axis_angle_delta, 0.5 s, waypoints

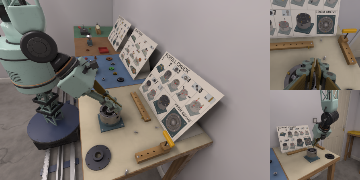R -262 -769 995, 25 -60 -76, -93 -38 0, 4. Base. Camera -640 -920 1419, 77 15 -62, 27 -96 9

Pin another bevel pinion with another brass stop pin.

position: -0.1 -0.1 -0.3; rotation: -0.60 -0.67 0.43 0.1; gripper: 0.0
base: 0.0 0.0 0.0
